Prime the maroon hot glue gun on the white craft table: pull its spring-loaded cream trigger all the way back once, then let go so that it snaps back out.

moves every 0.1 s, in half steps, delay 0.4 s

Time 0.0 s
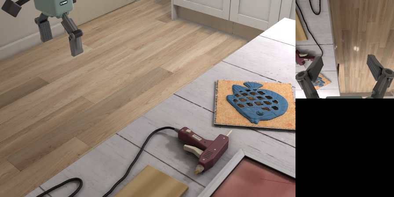C535 R448599445500600500426500568096e498552501

hold
R516502496500492500500
R538506491500478500500
R561514485500466500500
R578518480500456500500
R592522477500448500500
R601526475500440500500
R608532473501436499500
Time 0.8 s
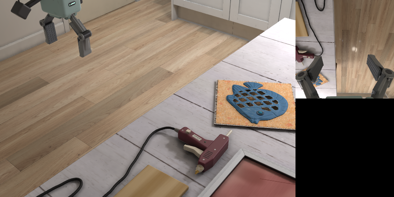C535 R453600443500600500419500559096e501553501

R609536472500436497500
R614542471499434499500
R611546473499434499500
R605552473499434499500
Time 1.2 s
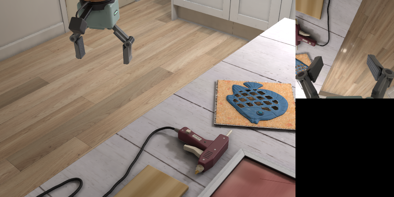C535 R474605438499600500402499522096e511557504

R597558476499436499500
R585560479499442499500
R575562480499446499500
R557558484499454499500
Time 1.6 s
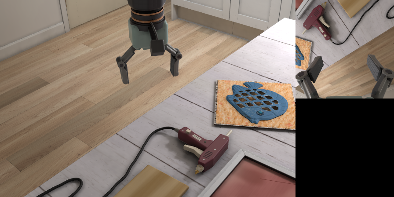C535 R498615432499600500404500471096e520560505

R543550489499462499500
R524534493499476499500
R510514496
R500502497
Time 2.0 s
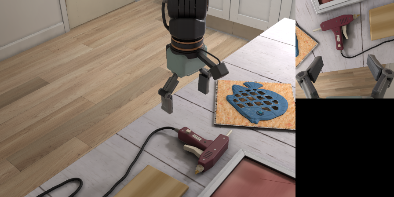C535 R516628427499600500425500434096e526560503

hold
R500500500500500500488
R497514503
R493538504
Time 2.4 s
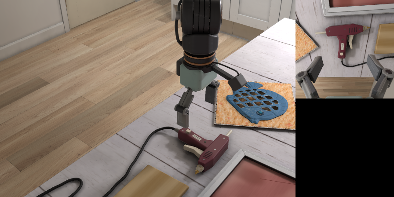C535 R521634426500600500436500423096e528559501

R493556504
R497562503
R499560501
R497554500
R499542499
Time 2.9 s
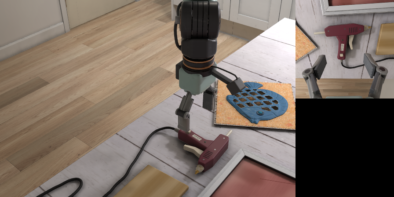C535 R520638427500600500436500423084e528558500

R500528500
R500516500
hold
hold
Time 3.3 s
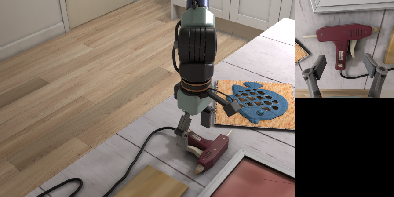C535 R520651427500600500436500423084e527554493

R501500501500502500500
hold
R500500500500500500460
R500500500500500500460
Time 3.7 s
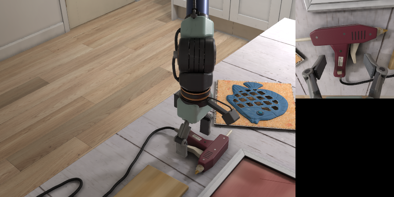C535 R520655427500600500436500423084e526552488

R500500500500500500460
R500500500500500500460
R499500499500500500471
R500500500
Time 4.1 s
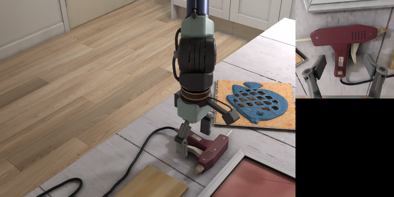C535 R520655427500600500435500424083e526552488

hold
hold
hold
hold
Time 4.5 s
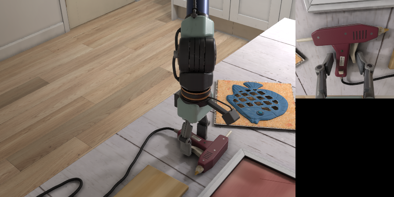C535 R520655427500600500435500424051e526552488

R500500500
hold
hold
hold
R500500500500500500527
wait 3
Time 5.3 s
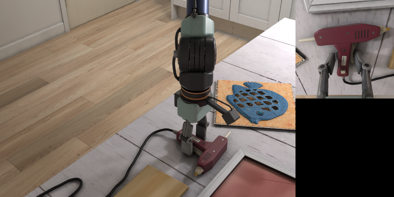C535 R520655427500600500435500424045e526552489

R500498500500500500524
R500476500
R500448500
R500420503
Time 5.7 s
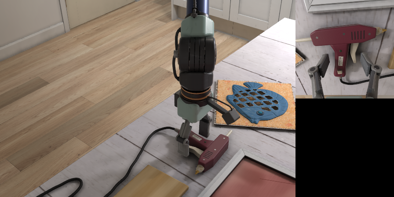C535 R520655427500600500435500424072e526552489

R499402501
R499408501
R500424500
R501456501
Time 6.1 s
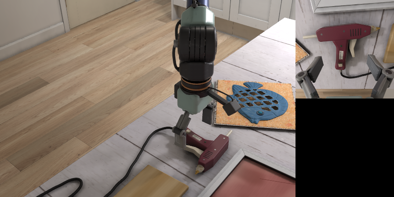C535 R520647427500600500435500424096e527555495

R501484501
R500498500
hold
hold
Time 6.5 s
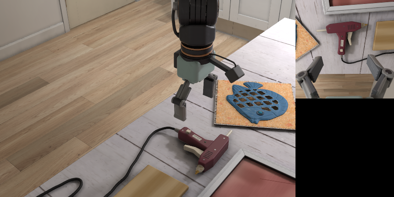C535 R520630427500600499435499424096e528560503

hold
hold
hold
hold
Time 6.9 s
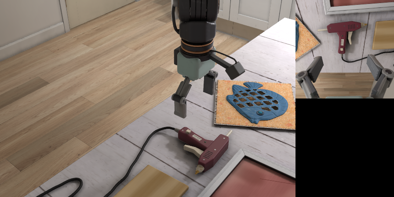C535 R520628427500600500435500424096e528560503

hold
hold
hold
hold
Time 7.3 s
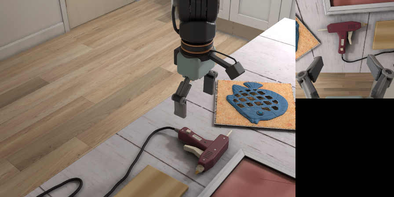C535 R520628427500600500435500424096e528560503

hold
hold
hold
hold
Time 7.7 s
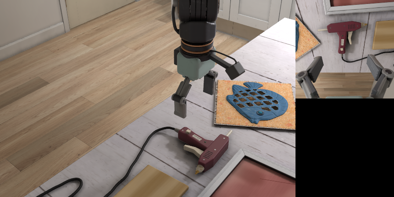C535 R520628427500600500435500424096e528560503

done
